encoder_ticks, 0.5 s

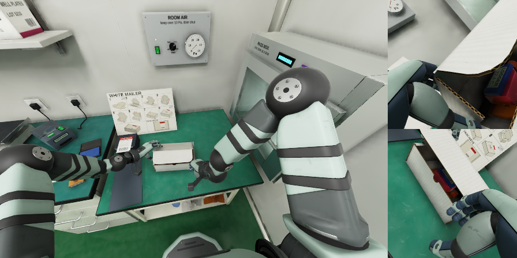R joints 132 6 31 136 22 34 5, 391 -60 923, -6 13 -99, 97 24 -3, 43, tips 13 11 104, 17 67 106, 3 67 105, -10 68 102. L joints 105 25 9 92 -49 9 -63, 565 119 896, 26 -44 -86, -66 57 -49, 69, tips 13 2 105, 18 -80 106, 3 -80 105, -10 -81 102. Torso joints 757. Base. Camera 132 -14 1492, 69 -12 -71, -17 -99 0
3551,2117,2406,3597,2296,2433,2108,43,13,11,104,17,67,106,3,67,105,-10,68,102,3246,2338,2147,3089,1495,2150,1327,69,13,2,105,18,-80,106,3,-80,105,-10,-81,102,757,0,0,2048

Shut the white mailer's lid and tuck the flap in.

3469,1927,2527,3455,2456,2456,2315,43,13,12,104,17,67,106,3,67,105,-10,68,102,3237,2326,2150,3072,1512,2137,1346,62,13,-5,105,18,-77,106,3,-78,105,-10,-76,102,757,0,0,2048
